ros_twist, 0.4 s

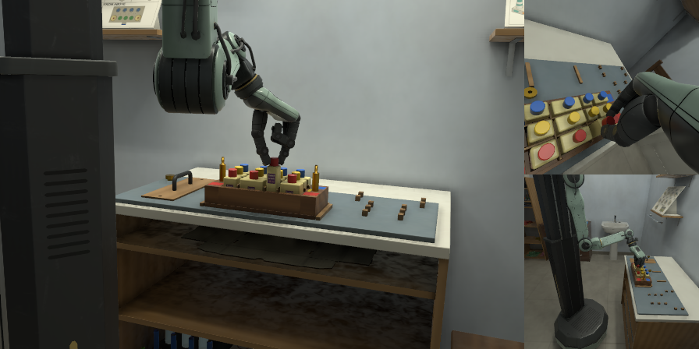R 441 279 140, 1 -1 -100, 97 -26 1, 6, tips 20 37 149, 22 72 150, 8 54 76, -13 51 68. Base. Camera -251 -663 327, 56 80 -19, 82 -57 3

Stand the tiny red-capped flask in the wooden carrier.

twist: {linear: {x: 0.001, y: 0.001, z: -0.072}, angular: {x: 0.00, y: 0.00, z: 0.00}}
gripper: {position: 0.000}
thumb: {thumb_x: 0.000, thumb_y: 0.000, thumb_z: 0.000}
index: {index_x: 0.000, index_y: 0.000, index_z: 0.000}
middle: {middle_x: 0.000, middle_y: 0.000, middle_z: 0.000}
ring: {ring_x: 0.000, ring_y: 0.000, ring_z: 0.000}
cmd_vel: {linear: {x: 0.000, y: 0.000}, angular: {z: 0.000}}
